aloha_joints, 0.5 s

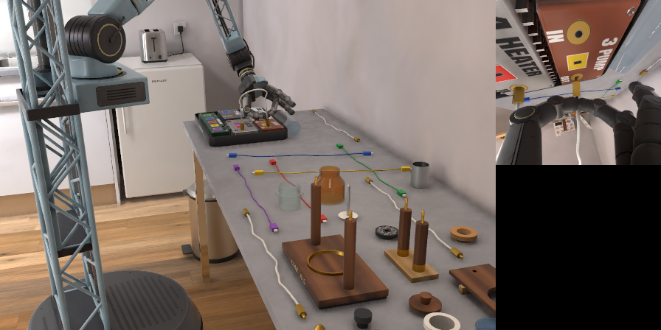R joints -29 54 -4 102 -49 56 84, 664 80 92, 4 -72 -69, 94 -21 28, 0, tips 0 -12 159, 30 97 175, 0 7 162, -30 98 175. Torso joints 567. Base. Camera -250 -1659 599, 41 85 -33, 90 -44 -3
[-0.501, 0.941, -0.078, 1.786, -0.847, 0.979, 1.466, 0.00, 0.000, -0.012, 0.159, 0.030, 0.097, 0.175, 0.000, 0.007, 0.162, -0.030, 0.098, 0.175, 0.567, 0.000, 0.000, 0.000]

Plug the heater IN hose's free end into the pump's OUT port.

[-0.469, 0.909, -0.059, 1.809, -0.847, 0.913, 1.440, 0.00, 0.000, -0.007, 0.156, 0.030, 0.097, 0.175, 0.000, -0.001, 0.157, -0.030, 0.097, 0.175, 0.567, 0.000, 0.000, 0.000]
